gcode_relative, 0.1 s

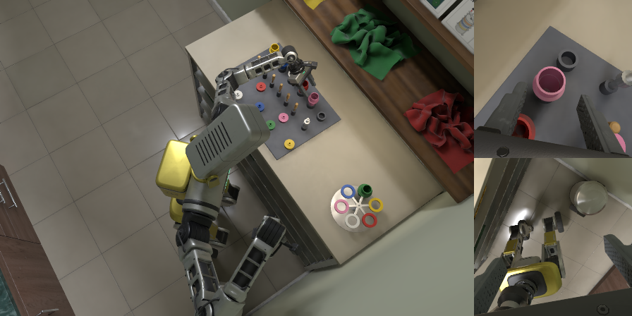R 280 -189 473, 0 0 -100, 0 -100 0, 110. L 351 570 138, 60 -22 -77, -35 -94 -1, 57. Base. Camera 217 -345 1666, -7 32 -95, 97 24 1

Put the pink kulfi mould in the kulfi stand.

T2 G91 G1 X-0.7 Y0.9 Z-1.3 A-0.4 B-0.3 C-0.2 S57.2
